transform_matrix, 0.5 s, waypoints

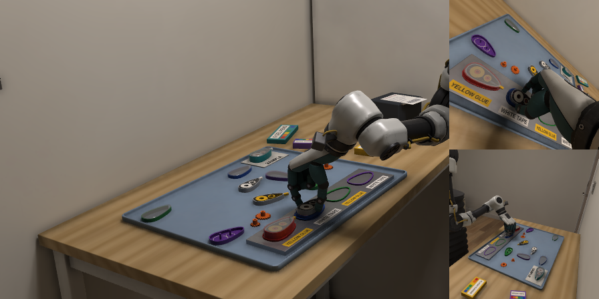R 294 -386 40, 0 1 -100, 18 -98 -1, 18, tips 15 23 125, 15 68 126, 7 45 65, -10 42 57, -21 41 52. Base. Camera 1127 418 546, -58 -75 -31, -77 63 -8
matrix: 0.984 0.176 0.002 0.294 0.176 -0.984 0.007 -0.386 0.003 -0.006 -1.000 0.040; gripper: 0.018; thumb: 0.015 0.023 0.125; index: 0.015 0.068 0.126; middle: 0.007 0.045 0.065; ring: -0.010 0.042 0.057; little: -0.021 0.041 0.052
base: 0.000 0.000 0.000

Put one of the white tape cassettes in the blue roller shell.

gripper: 0.030; thumb: 0.015 0.013 0.125; index: 0.015 0.080 0.126; middle: 0.007 0.045 0.067; ring: -0.010 0.042 0.059; little: -0.021 0.041 0.054
